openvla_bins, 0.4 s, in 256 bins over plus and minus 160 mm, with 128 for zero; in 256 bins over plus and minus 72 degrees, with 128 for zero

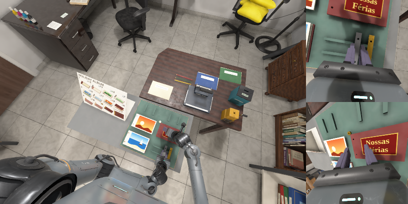R 106 211 860, -30 -4 95, 83 47 28, 44. L 83 382 863, 21 -20 96, 93 34 -13, 18. Base. Camera 979, 0 -36 -93

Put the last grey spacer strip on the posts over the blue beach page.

128 128 128 128 128 128 119 128 126 123 128 128 128 1 128 128 128
